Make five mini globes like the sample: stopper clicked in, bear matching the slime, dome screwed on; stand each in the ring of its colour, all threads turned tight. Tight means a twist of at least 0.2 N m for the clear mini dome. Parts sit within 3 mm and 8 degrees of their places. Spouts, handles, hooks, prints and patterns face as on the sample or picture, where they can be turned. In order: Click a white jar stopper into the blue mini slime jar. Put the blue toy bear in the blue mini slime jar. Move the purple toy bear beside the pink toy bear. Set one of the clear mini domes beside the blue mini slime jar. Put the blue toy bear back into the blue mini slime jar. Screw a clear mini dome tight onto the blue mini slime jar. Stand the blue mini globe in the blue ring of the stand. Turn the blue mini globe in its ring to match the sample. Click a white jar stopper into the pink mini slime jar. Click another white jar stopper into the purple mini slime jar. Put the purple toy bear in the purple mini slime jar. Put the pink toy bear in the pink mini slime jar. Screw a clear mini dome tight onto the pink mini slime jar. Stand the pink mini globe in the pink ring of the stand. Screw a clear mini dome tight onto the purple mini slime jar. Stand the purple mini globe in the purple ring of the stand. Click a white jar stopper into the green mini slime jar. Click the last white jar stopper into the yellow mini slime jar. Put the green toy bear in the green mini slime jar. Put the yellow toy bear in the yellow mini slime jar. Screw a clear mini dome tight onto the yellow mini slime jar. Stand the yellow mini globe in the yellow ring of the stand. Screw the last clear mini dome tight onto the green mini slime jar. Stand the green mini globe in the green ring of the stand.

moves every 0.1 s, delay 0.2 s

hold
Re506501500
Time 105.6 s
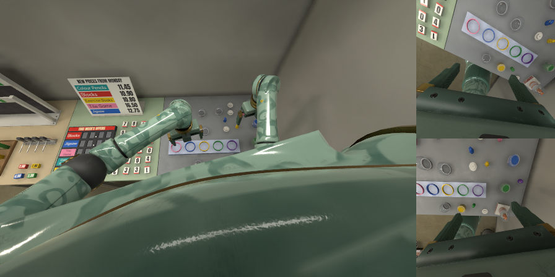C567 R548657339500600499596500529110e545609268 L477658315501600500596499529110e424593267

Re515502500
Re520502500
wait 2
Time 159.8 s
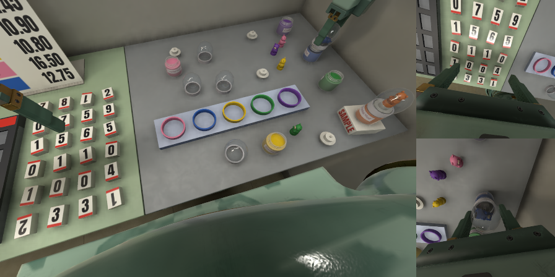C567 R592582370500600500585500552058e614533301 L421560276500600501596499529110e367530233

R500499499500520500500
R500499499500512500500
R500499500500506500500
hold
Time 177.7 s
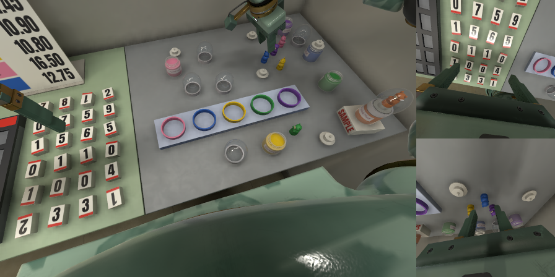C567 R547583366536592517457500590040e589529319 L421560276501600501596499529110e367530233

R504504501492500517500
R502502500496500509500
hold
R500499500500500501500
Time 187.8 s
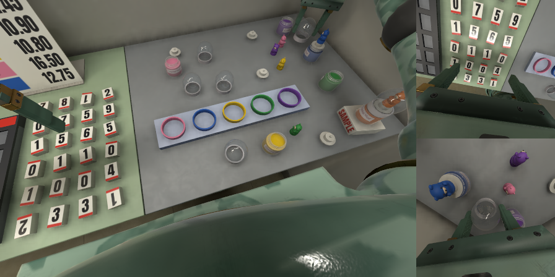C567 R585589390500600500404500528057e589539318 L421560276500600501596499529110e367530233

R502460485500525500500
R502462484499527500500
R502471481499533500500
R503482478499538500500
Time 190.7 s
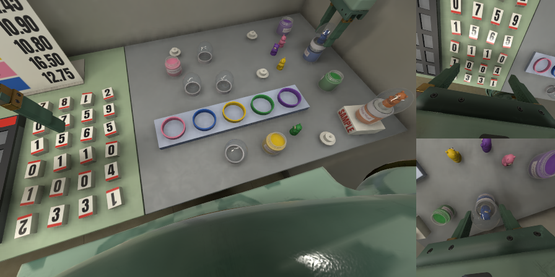C567 R592582371500600500492500600058e613534303 L421560276500600501596499529110e367530233

R499502500
R500502499
R500502499500499500500
hold
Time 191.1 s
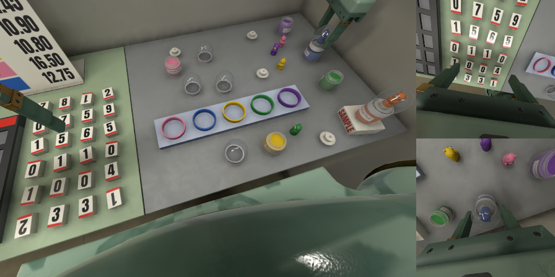C567 R592583371500600500492500600058e613534303 L421560276501600501596499529110e367530233

R500501499500500500509
hold
R500501500500500500490
hold
R500501499500501500500
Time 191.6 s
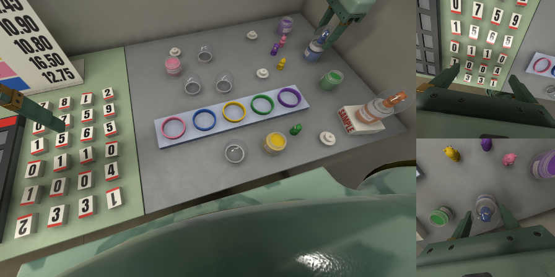C567 R592583371500600500492500600058e613534302 L421560276501600501596499529110e367530233

R500504499500508500500
R500506499500518500500
R500507500499534500500
R500507500499548501500
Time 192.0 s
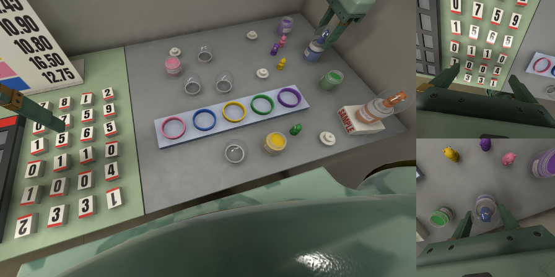C567 R592583371500600500496500600057e613534302 L421560276501600501596499529110e367530233

R500507500500555500500
R500507499500557500500
R500507499499558501500
R500507500499558501500
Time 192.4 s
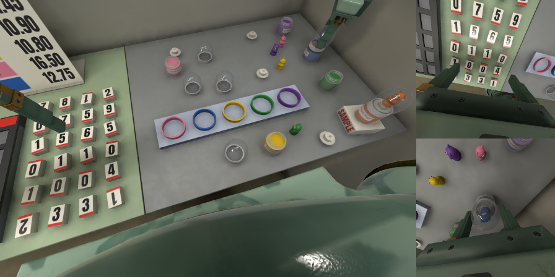C567 R592583372500600501553499584057e613533303 L421560276501600501596499529110e367530233

R500507499499557501500
R500507499499557501500e501494498
R500507499499558501500
R500507500499558501500
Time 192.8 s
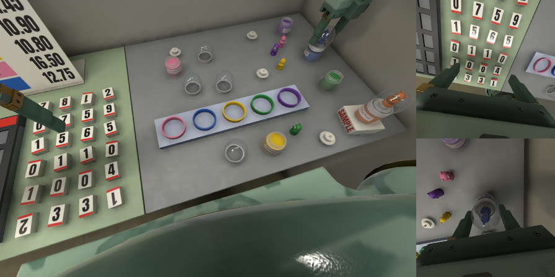C567 R592584372501600500598499518057e613532303 L421560276501600501596499529110e367530233

R500507500500557501500
R500507500500557501500
R500507500500558501500
R500507500500558501500
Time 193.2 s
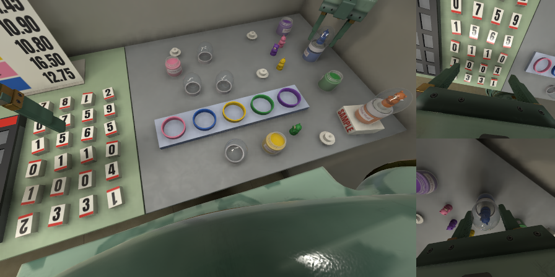C567 R592584372501600500581499441057e613530303 L421560276501600501596499529110e367530233

R500507500500557500500
R500507500500554500500
R500507500500537500500
R500507500500517500500
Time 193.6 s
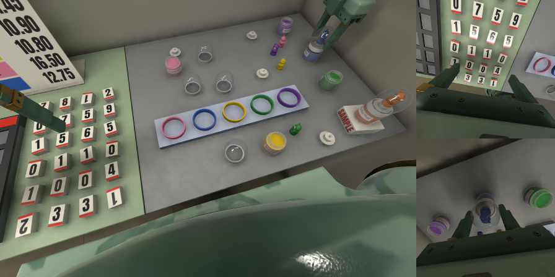C567 R592584372500600500512500401057e613528303 L421560276501600501596499529110e367530233

R500507499500505500500
hold
hold
R500501499
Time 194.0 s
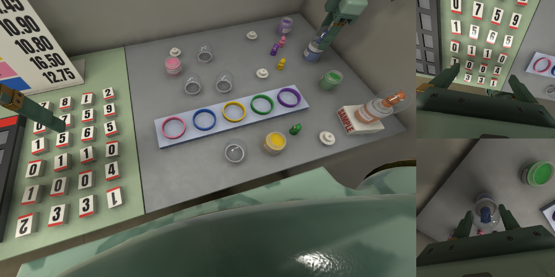C567 R592584372500600500478500402057e613528303 L421560276501600501596499529110e367530233

R499495498500498500500
R493484494500490500500e502491497
R484474488500481500500
R475471481500470500500
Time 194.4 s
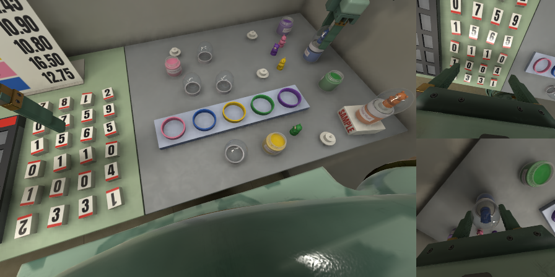C567 R591583371500600500481500402057e613527302 L421560276500600501596499529110e367530233

R469474477500461500500
R465477474500456500500
R463480473499454500500
R462486472499452500500
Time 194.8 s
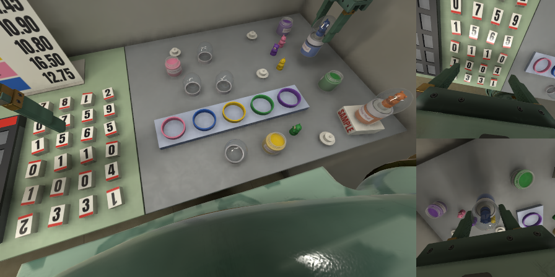C567 R580572363500600501527500404057e615524300 L421560276500600501596499529110e367530233

R461491472499451500500
R461495471499451500500
R461497470499451500500
R461498470499450500500
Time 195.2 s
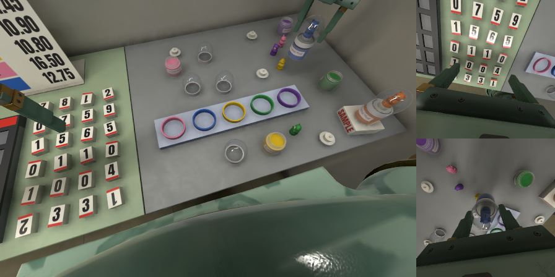C567 R564567352500600500582500443057e614523300 L421560276500600501596499529110e367530233

R460499470500450501500
R460501471500451501500
R460502471499451500500
R460502471499451500500
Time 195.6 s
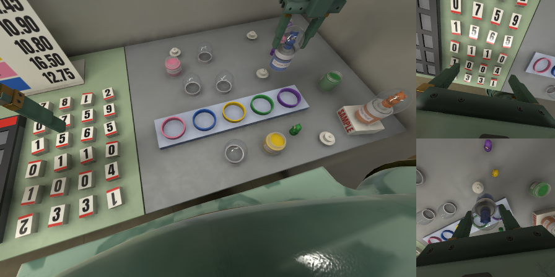C567 R548566340500600501599500510057e611523304 L421560276500600501596499529110e367530233

R461502471500451500500
R461503471500451500500
R461504471500451500500
R461504471499451500500
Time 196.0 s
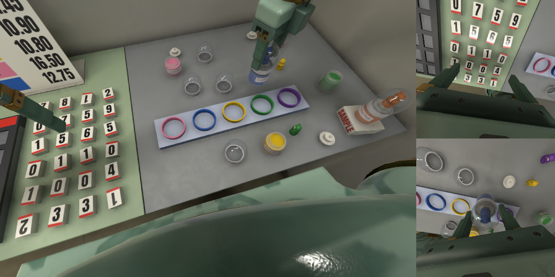C567 R532568328500600500568499573057e602524311 L421560276500600501596499529110e367530233

R462504471500451500500
R462505471500451500500
R462507471500452500500e456517515
R463507473499454500500e456520513
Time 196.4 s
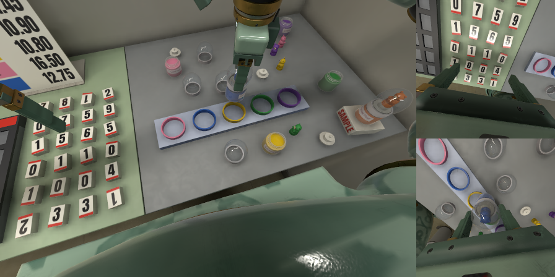C567 R517569318501600500512500599057e588527319 L421560276500600501596499529110e367530233

R466507474499458501500e458520509
R474505480500468501500
R483503487500478501500
R492502494500489500500
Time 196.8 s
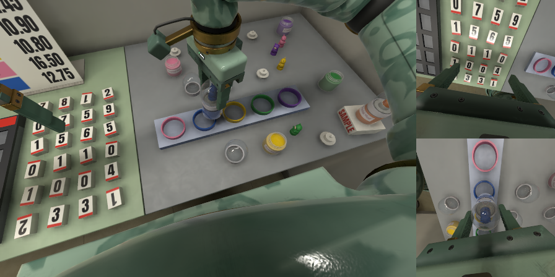C567 R500572305500600499443501582057e570534324 L421560276500600501596499529110e367530233

hold
R500499499
hold
hold
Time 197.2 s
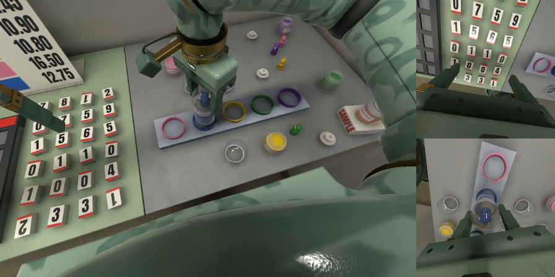C567 R497573303500600500432501573057e563536324 L421560276500600501596499529110e367530233

hold
R500505501
R500510501
R500512500
R500511500
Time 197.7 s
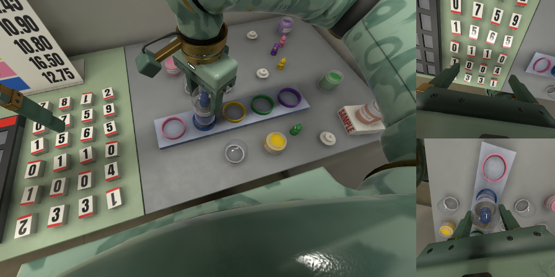C567 R497574303500600500432500573057e563537325 L421560276501600501596499529110e367530233

R500508499
R500506499
hold
hold
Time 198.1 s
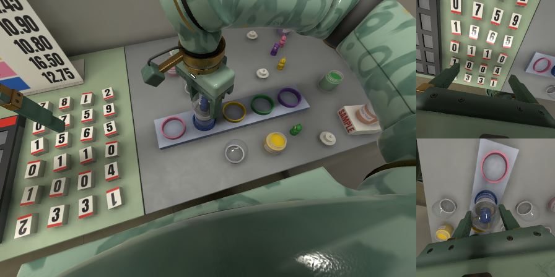C567 R497578303500600500432500573057e564541324 L421560276501600501596499529110e367530233

hold
R501502500500504500500
R501506500500511500500
R501509500500525500500
